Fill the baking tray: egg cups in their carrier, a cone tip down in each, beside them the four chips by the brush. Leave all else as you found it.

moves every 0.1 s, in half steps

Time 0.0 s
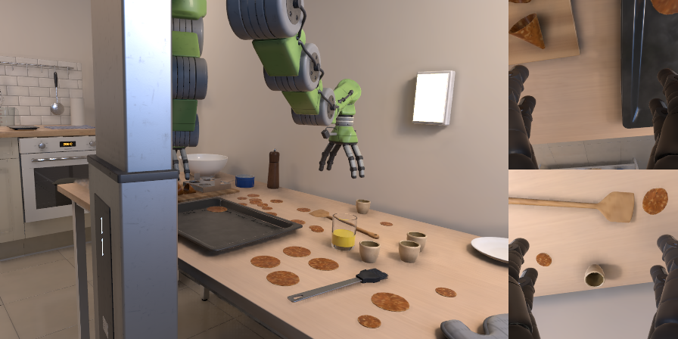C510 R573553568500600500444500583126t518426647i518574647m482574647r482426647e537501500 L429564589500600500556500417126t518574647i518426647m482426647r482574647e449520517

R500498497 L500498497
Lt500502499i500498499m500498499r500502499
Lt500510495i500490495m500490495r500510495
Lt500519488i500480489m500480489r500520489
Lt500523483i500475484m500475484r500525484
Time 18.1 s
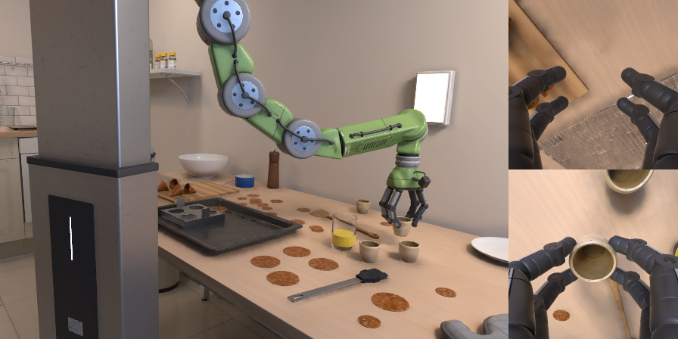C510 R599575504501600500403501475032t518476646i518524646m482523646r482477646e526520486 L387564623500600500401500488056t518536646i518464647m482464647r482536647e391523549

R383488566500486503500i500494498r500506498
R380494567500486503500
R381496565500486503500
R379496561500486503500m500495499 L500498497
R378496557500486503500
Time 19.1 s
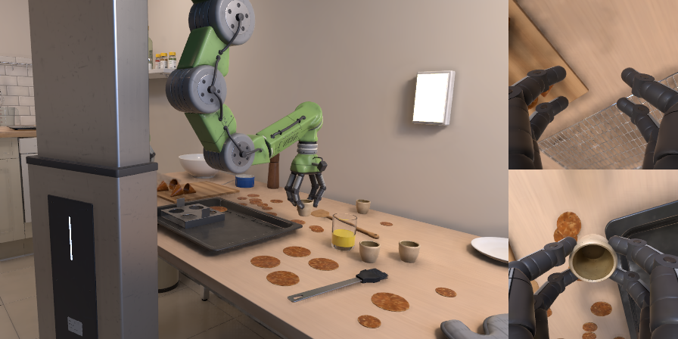C510 R536572533501600500412501452031t519476646i518523646m482523646r482477646e485530481 L387565623500600500401500488056t518536646i518464647m482464647r482536647e391523549

R371500536500488503500
R369500535500488503500
R369500532500488503500
R369500532500486503500
R368500530500486503500
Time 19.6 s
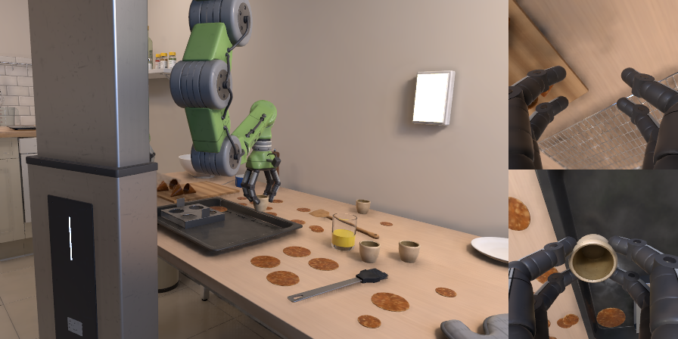C510 R503572542502600499418501443031t519476646i518523646m482523646r482477646e479531473 L387565623500600500401500488056t518536646i518464647m482464647r482536647e391523549

R368498530502488504500
R368500527502488504500
R372500525500488503500
R380500524500490503500
R405498518500492503500
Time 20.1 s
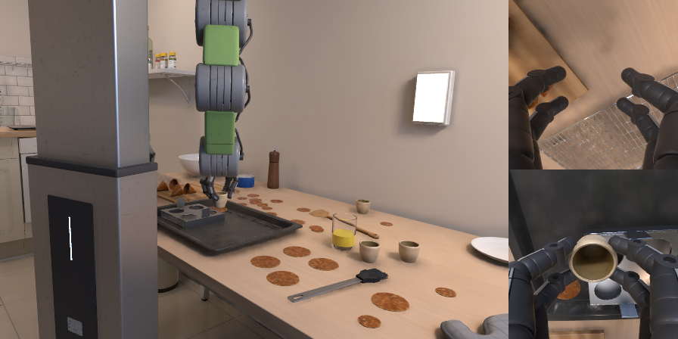C510 R471572549501600500424501435031t519476646i518523646m482523646r482477646e480532475 L387565623500600500401500488056t518536646i518464647m482464647r482536647e391523549

R436498511500494503500
R468498506
hold
R500500497
hold
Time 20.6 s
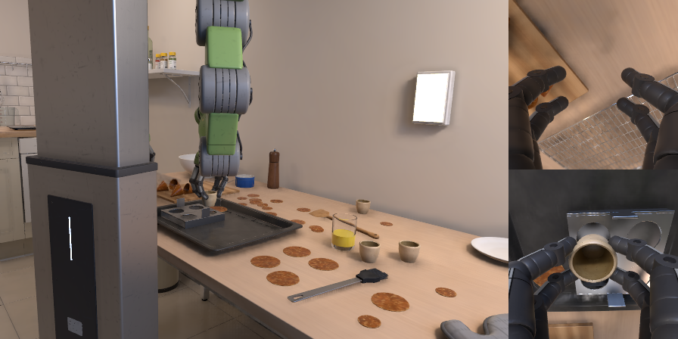C510 R465572550501600500425500434031t519476646i518523646m482523646r482477646e479533478 L387565623500600500401500488056t518536646i518464647m482464647r482536647e391523549

R500502497
R500514497502500501500
R500530497502502501500
R502536497
R501534498
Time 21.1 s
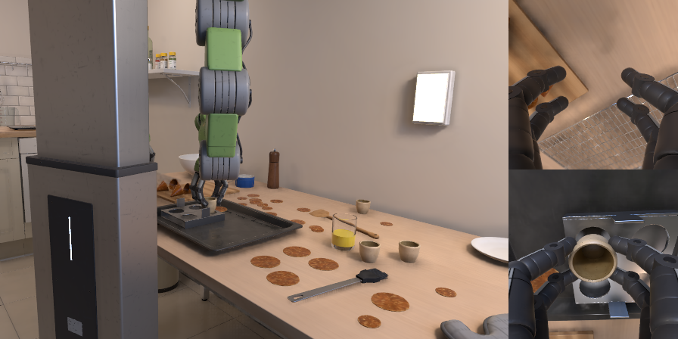C510 R465578550500600500425500434031t519476646i518523646m482523646r482477646e480535477 L387565623500600500401500488056t518536646i518464647m482464647r482536647e391523549

R500528497
R500524497i500496499m500496499r500504499
R501516498t500501500i500499500m500499500r500501500
R501510498t500499500i500501500m500501500r500499500
Rt500498500i500501500m500501500r500499500
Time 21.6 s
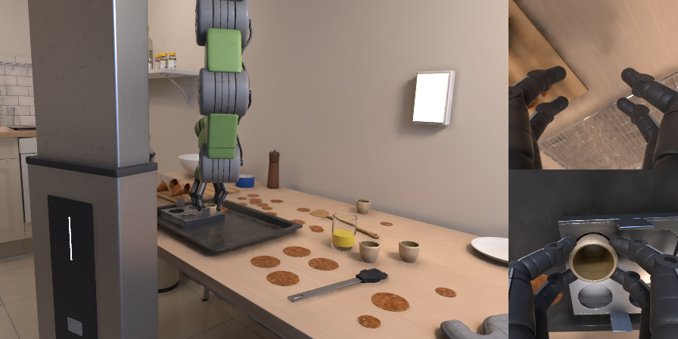C510 R465583550500600500425500434033t519476646i518524646m482524647r482476646e480536476 L387565623500600500401500488056t518536646i518464647m482464647r482536647e391523549

Rt500497500i500502500m500502500r500498500
Rt500497500i500502500m500503500r500497500
Rt500496500i500505500m500506500r500495500
Rr500495500
Rt500497500 L500498497
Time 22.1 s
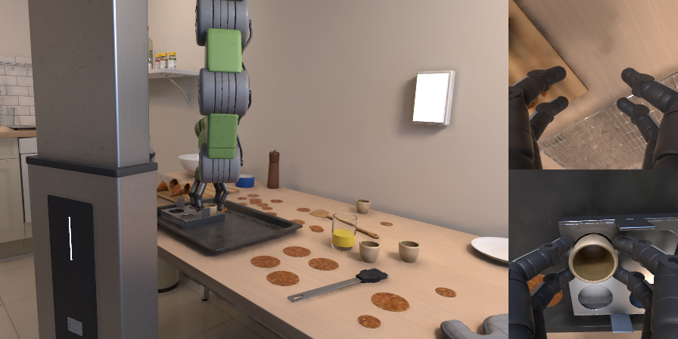C510 R465583550500600500425500434042t519471646i518529646m482529647r482471646e480536476 L387565623500600500401500488056t518536646i518464647m482464647r482536647e391523549

R501500496i500502500
R502500494
hold
hold
hold
R504472501
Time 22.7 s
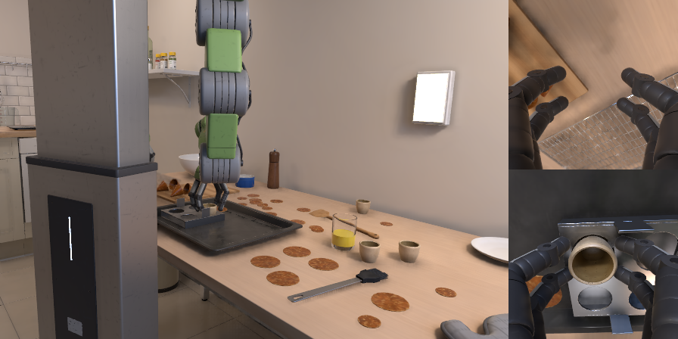C510 R466584550500600500425500434045t519469647i518530646m482530647r482470646e480536475 L387565623500600500401500488056t518536646i518464647m482464647r482536647e391523549

R516446502502504501500t500497500i500503500m500503500r500497500
R557448511504520501500t500496500i500504500m500504500r500496500
R600470521506534499500i500504500r500496500
R629486529508544499500
R637494532510546497500
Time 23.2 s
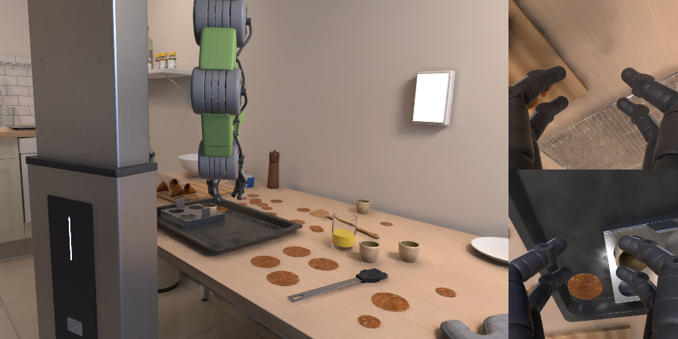C510 R483574554500600505413502451052t519466646i518534646m482534647r482466646e480534478 L387565623500600500401500488056t518536646i518464647m482464647r482536647e391523549

R638496531510548497500
R637496532510548497500
R638494531511548496500
R638496531511546496500
R640494532511548496500
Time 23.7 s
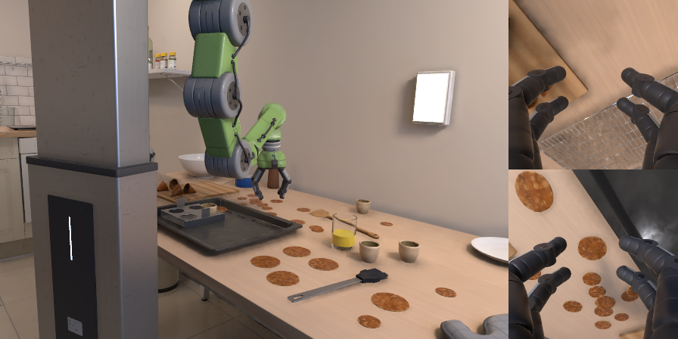C510 R518574563504599512401505491053t519466646i518534646m482534647r482466646e486535488 L387565623500600500401500488056t518536646i518464647m482464647r482536647e391523549

R638494534510548497500
R637494532510548497500
R638494531511548496500
R638494531511548496500
R637494532512548497500
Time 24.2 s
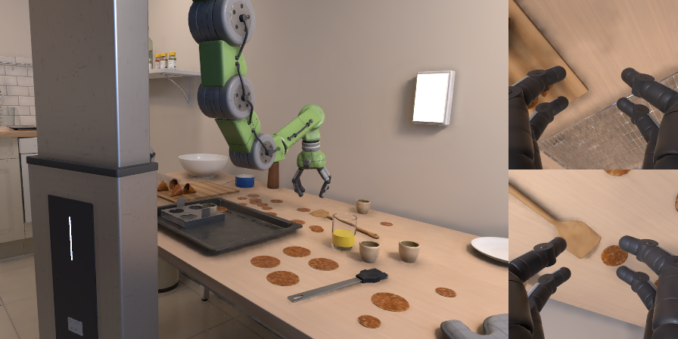C510 R554573572511598517406505533053t519466646i518534646m482534647r482466646e501530502 L387565623500600500401500488056t518536646i518464647m482464647r482536647e391523549

R638494534512548497500
R637494532511548496500
R632492532511546496500
R622492529510542497500
R594494522510534497500
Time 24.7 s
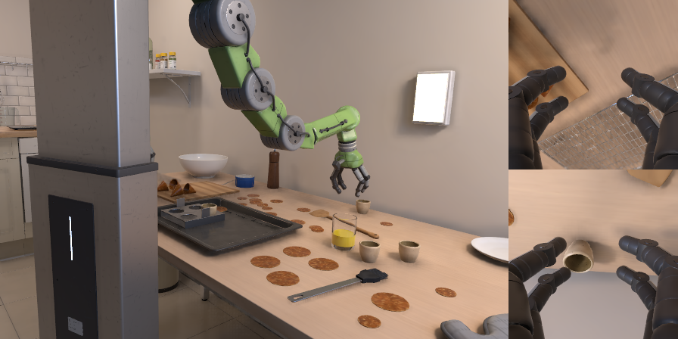C510 R588572581519596519426501568053t519466646i518534646m482534647r482466646e521517515 L387565623500600500401500488056t518536646i518464647m482464647r482536647e391523549

R563494516507524498500
R529496508
R509494502502504497500
R498498499
hold
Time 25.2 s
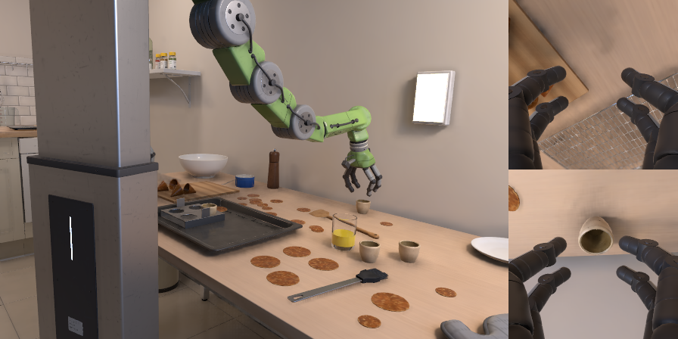C510 R597571583522596519434500575053t519466646i518534646m482534647r482466646e526512518 L387564622500600500401500488056t518536646i518464647m482464647r482536647e391523548

R499504502
R502526507
R506550515
R507558513
R505550509t500503500i500497500m500497500r500502500e517480518
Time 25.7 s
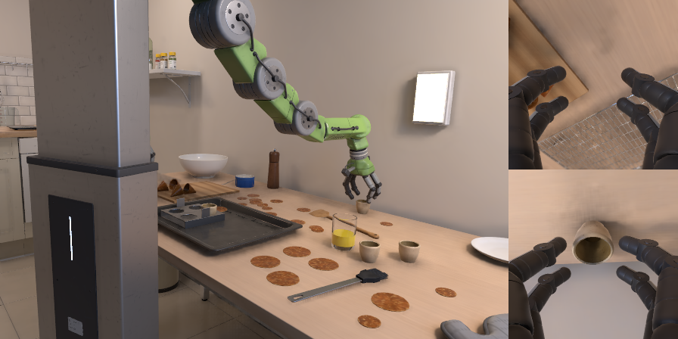C510 R598580585522596519434500575053t519466646i518534646m482534647r482466646e528509521 L387565623500600500401500488056t518536646i518464647m482464647r482536647e391523549

R503532502t500508500i500492500m500492500r500508500
R500514500t500512500i500488500m500488500r500512500
Rt500512500i500488500m500488500r500512500
Rt500502499i500496499m500496499r500503499
Rt500503498i500494498m500494498r500504498
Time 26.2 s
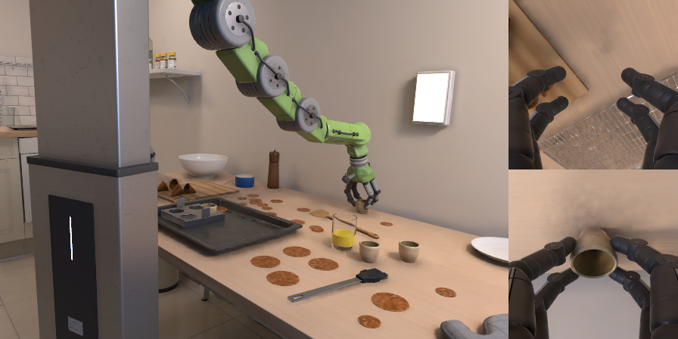C510 R599584586522595520434500575033t519476647i518525647m482524647r482476647e530507522 L387564622500600500401500488056t518536646i518464647m482464647r482536647e391524549

Rt500503498m500495498
Rt500506499i500494499m500494499r500506499
hold
hold
R497494498
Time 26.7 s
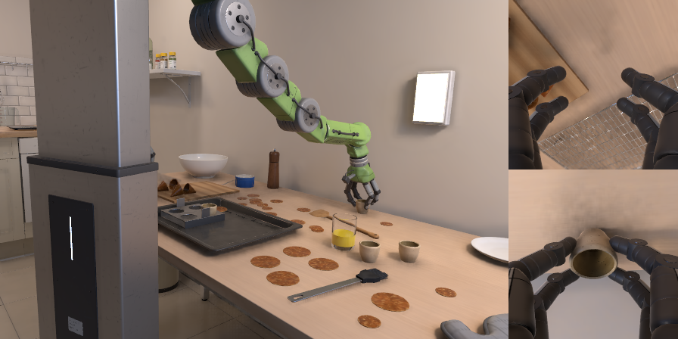C510 R599584586522595520434500575031t519477646i518524646m482523646r482477646e530507522 L387565623500600500401500488056t518536646i518464647m482464647r482536647e391524549

Ri500493498m500494498
hold
hold
R495470496
R484444495500496500500
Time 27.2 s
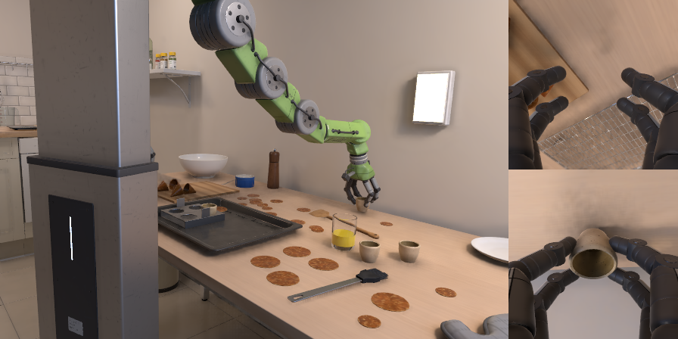C510 R598580586522595520434500575031t519476646i518523646m482523646r482477646e529508521 L387565623500600500401500488056t518536646i518464647m482464647r482536647e391524549

R444438487500484500500
R399450477500472500500
R369464470500464500500
R362470469499460502500
R362480469499460502500
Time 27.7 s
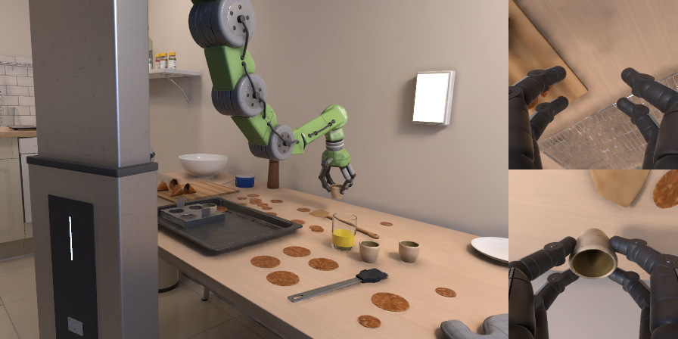C510 R571570580517595525416500555031t519476646i518523646m482523646r482477646e511525509 L387564622500600500401500488056t518536646i518464647m482464647r482536647e391524549

R362486472499460502500
R359492470499460502500
R359492470499460502500
R359494470499460502500
R361494471498460503500
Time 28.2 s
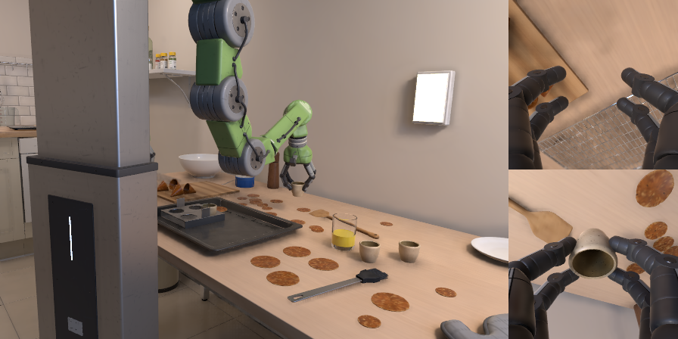C510 R535568573508595529403501523031t519476646i518523646m482523646r482477646e493534495 L387565623500600500401500488056t518536646i518464647m482464647r482536647e391524549

R360496468499458504500
R360498468500458503500
R359500470500460503500
R361500471499460502500
R362500469499460502500
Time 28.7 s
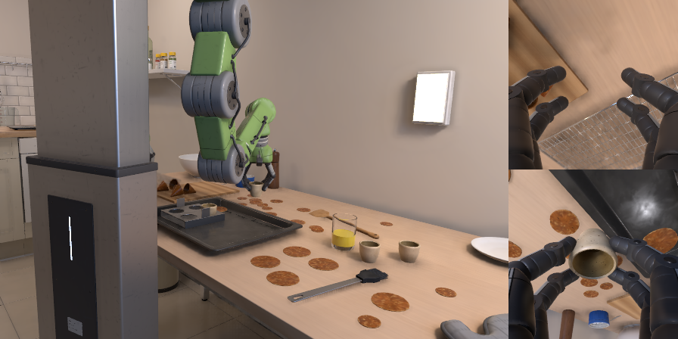C510 R499567565498596529401501488031t519476646i518523646m482523646r482477646e481537480 L387565623500600500401500488056t518536646i518464647m482464647r482536647e391524549

R360498468500460503500
R360498468500460503500
R362500469500458503500
R362500469500458503500
R362502469499460502500
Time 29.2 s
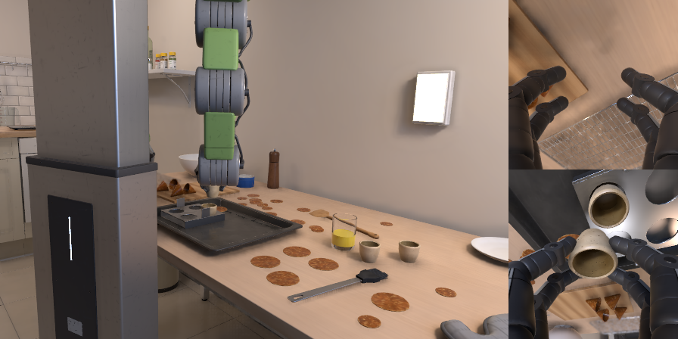C510 R464567557488596527411501455031t519476646i518523646m482523646r482477646e480537470 L387565623500600500401500488056t518536646i518464647m482464647r482536647e391524549

R366508470499462502500
R375514472499464504500
R406520478499472504500
R438522485500480503500
R469516491
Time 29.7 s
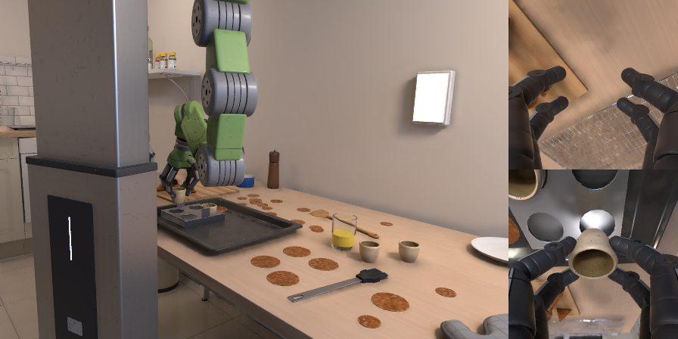C510 R439572552481596522424501435031t519476646i518523646m482523646r482477646e481537472 L387565623500600500401500488056t518536646i518464647m482464647r482536647e391524549

hold
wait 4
R501500498
hold
hold
hold
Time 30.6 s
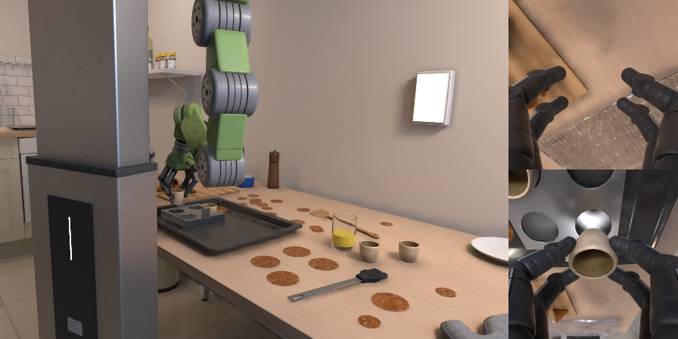C510 R439572552481596522425500434031t519476646i518523646m482523646r482477646e482537472 L387565623500600500401500488056t518536646i518464647m482464647r482536647e391524549

R501516496t499506498m500495499r500506498
R502530494500498500500
R502536494
R502532497
R501528498
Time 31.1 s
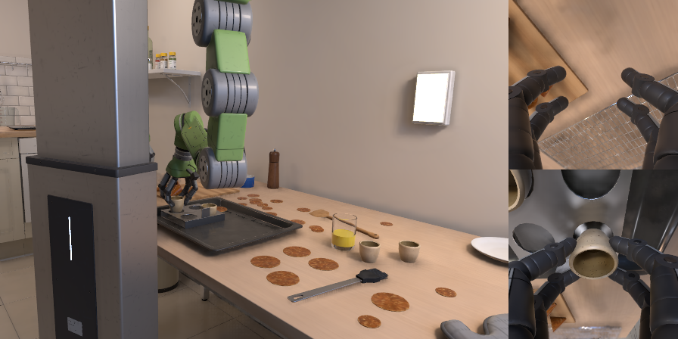C510 R439579552480596522425500434031t518477646i518524646m482523646r482477645e483538470 L387565623500600500401500488056t518536646i518464647m482464647r482536647e391524549

R500524497t500504499i500495499m500495499r500504500
R500516497t500501500i500498500m500498500r500501500
R500510497t500499500i500501500m500501500r500499500
R501502498t500499500i500501500m500501500
Rt500498500i500502500m500502500r500498500
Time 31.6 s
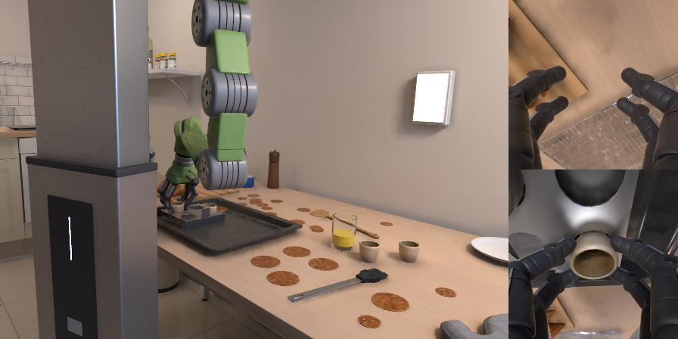C510 R439583552481596522425500434033t518476646i518525646m482525647r482476646e483538469 L387565623500600500401500488056t518536646i518464647m482464647r482536647e391524549

Rt500497500i500502500m500502500r500497500
Rt500494500i500505500m500505500r500495500
Rt500493501i500506500m500505500r500495501
Rt500493501i500507500
R501496498t500494501i500507501
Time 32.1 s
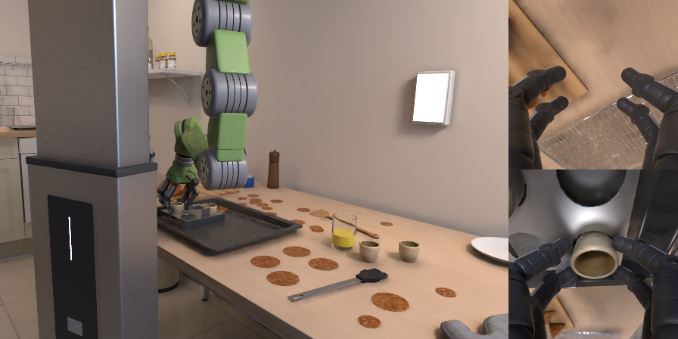C510 R439583552481596522425500434041t518471646i518528646m482530647r482471647e483538469 L387565623500600500401500488056t518536646i518464647m482464647r482536647e391524549

R503474500t500495501i500507501r500499500
R509446507500500500500t500495501i500505501m500503500r500496500
R537434531500500497500t500498500i500503500m500504500r500495500
R569436558499500494500i500501500
R591442575499500494500
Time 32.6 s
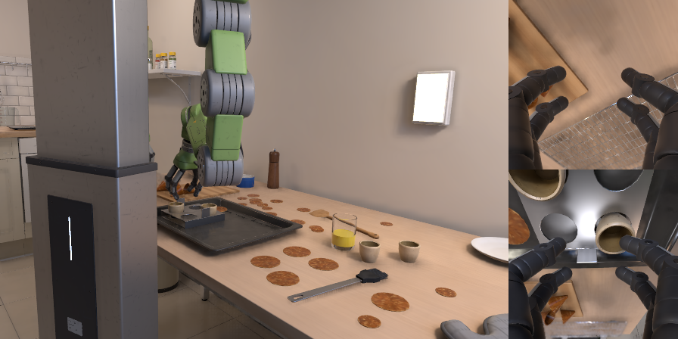C510 R446571558482596522425501434054t518465647i518535647m482533647r482467647e480537475 L387565623500600500401500488056t518536646i518464647m482464647r482536647e391524549

R600450580498502493500
R609456574499502492500
R617462565499500492500
R625470551499500492500
R632478539499500492500
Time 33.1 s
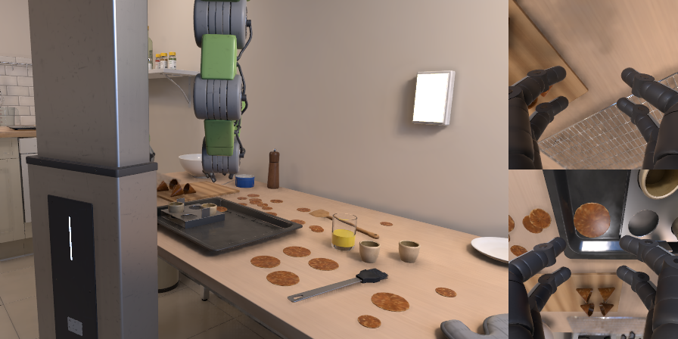C510 R474561576487597520425504434054t518465647i518535647m482534647r482466647e481532493 L387565623500600500401500488056t518536646i518464647m482464647r482536647e391524549

R637488525499502492500
R640494512499502492500
R640498495498502493500
R639498484496500492500
R637500470496500492500
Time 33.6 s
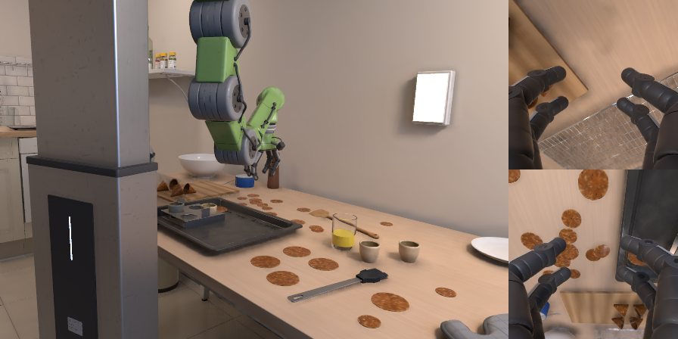C510 R510560579492598518425506434054t518465647i518535647m482534647r482466647e490528501 L387565623500600500401500488056t518536646i518464647m482464647r482536647e391524549

R634498457496500492500
R628500442495502494500
R623500433495502494500
R616500423495500494500
R610498413495500494500
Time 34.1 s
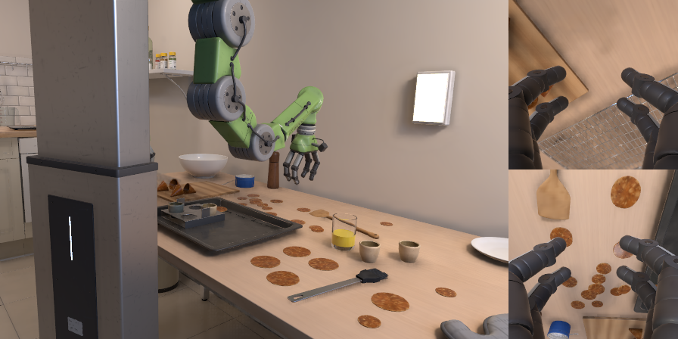C510 R542559565496599515425507434054t518465647i518535647m482534647r482466647e499525499 L387565623500600500401500488056t518536646i518464647m482464647r482536647e391524549

R601500401494500495500
R592500394494500495500
R581500386492500497500
R573500379492502497500
R564500375492502497500
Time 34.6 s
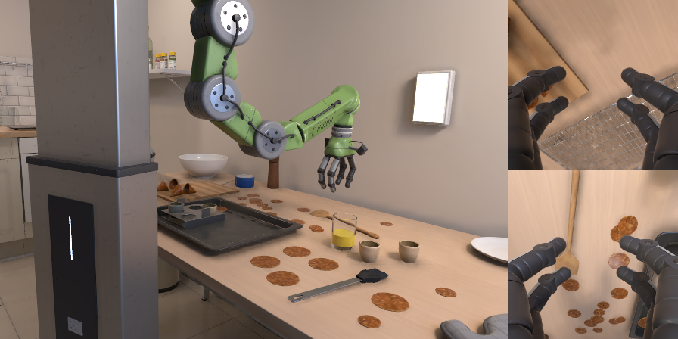C510 R566559537499599510425506434054t518465647i518535647m482534647r482466647e505522492 L387565623500600500401500488056t518536646i518464647m482464647r482536647e391524549

R556500372492500497500
R544500367493500499500
R532502363493500499500
R515512363491500498500
R501524364491500498500
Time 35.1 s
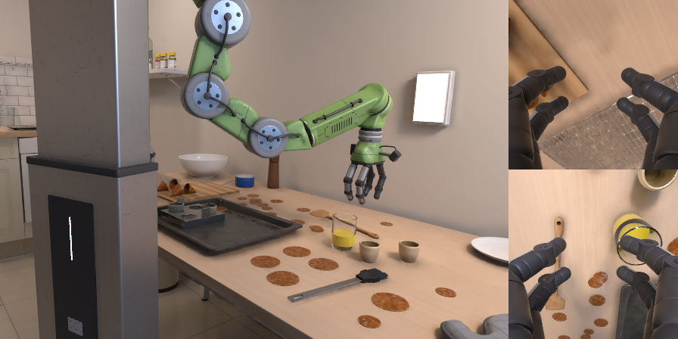C510 R576560504500600505425503434054t518465647i518535647m482534647r482466647e505520482 L387564623500600500401500488056t518536646i518464647m482464647r482536647e391524549

R489538370493500499500
R482546383493500499500
R481542410
R487532439494500501500
R492516468
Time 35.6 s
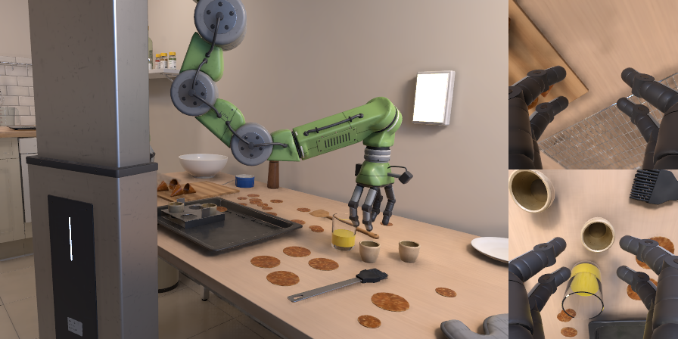C510 R573570478500600501425500434054t518465647i518535647m482534647r482466647e498524476 L387564622500600500401500488056t518536646i518464647m482464647r482536647e391524549

R496506489
hold
hold
R500528500
R502556501501502498500
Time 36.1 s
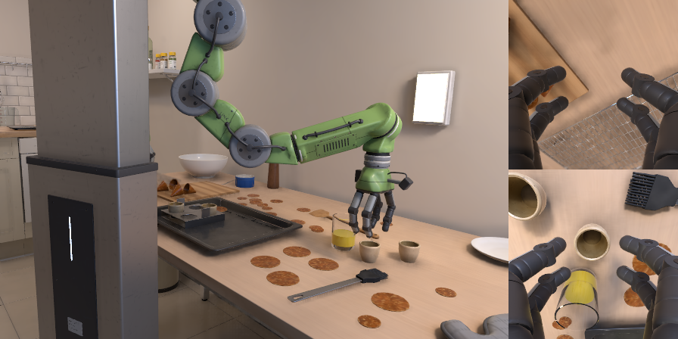C510 R573575477499600500425499434054t518465647i518535647m482534647r482466647e498525476 L387565623500600500401500488056t518536646i518464647m482464647r482536647e391524549

R502564501
R501552498t500503500i500497500m500497500r500503500
R498534499t500509500i500491500m500492500r500509500
R498516499t500512500i500488500m500488500r500512500
Rt500512500i500488500m500488500r500512500
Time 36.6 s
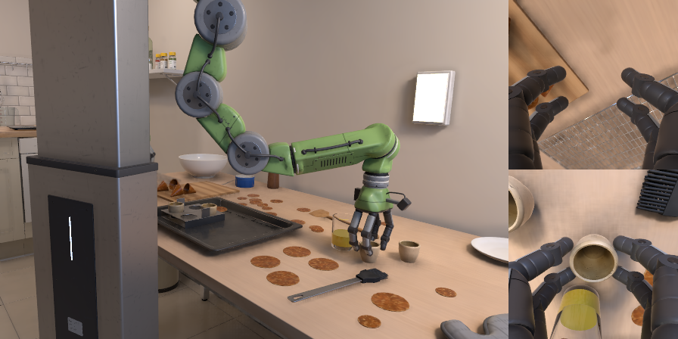C510 R573584477500600500425500434036t518474647i518526647m482526647r482474647e497529476 L387564623500600500401500488056t518536646i518464647m482464647r482536647e391524549

Rt500504499i500494499m500494499r500505499
R498500499t500505498i500492497m500492497r500508497
Rm500493497
R498494499i500494498m500494498r500507498
R498468499
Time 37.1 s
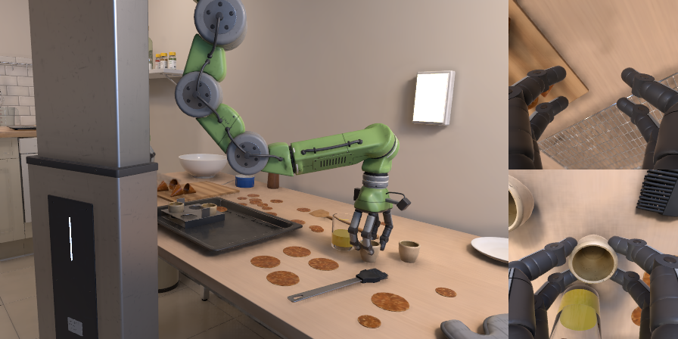C510 R573584477500600500425500434030t518477646i518523646m482523646r482477646e497529476 L387564623500600500401500488056t518536646i518464647m482464647r482536647e391524549

R500438500
R500404510
R500384526
R503386558
R503408591
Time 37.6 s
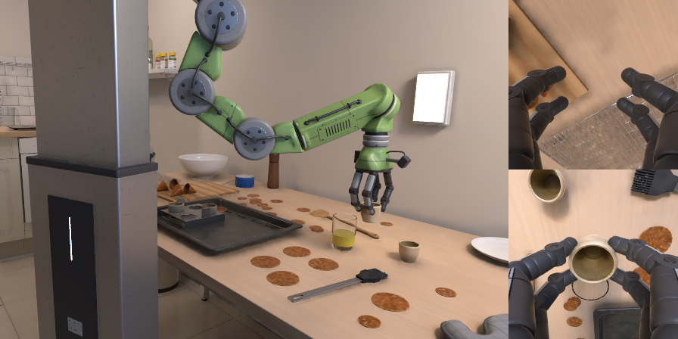C510 R574559485501600500425501434030t518477646i518523646m482523646r482477646e499521477 L387564622500600500401500488056t518536646i518464647m482464647r482536647e391524549

R502444618
R498476633
R489494638
R478498637
R461498632
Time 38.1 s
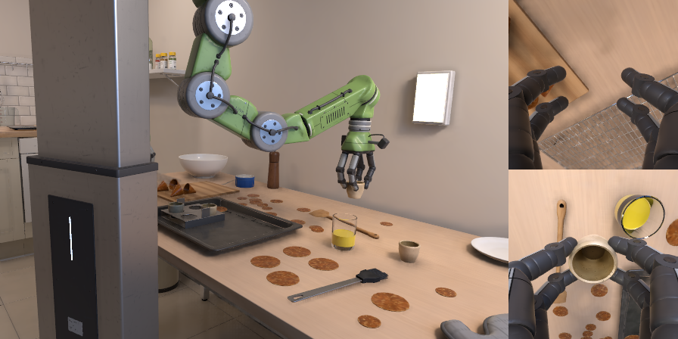C510 R571554519500600499425500434030t518477646i518523646m482523646r482477646e505517487 L387565623500600500401500488056t518536646i518464647m482464647r482536647e391524549

R447498628
R433498623
R421498616
R410498607
R400498597502500501500
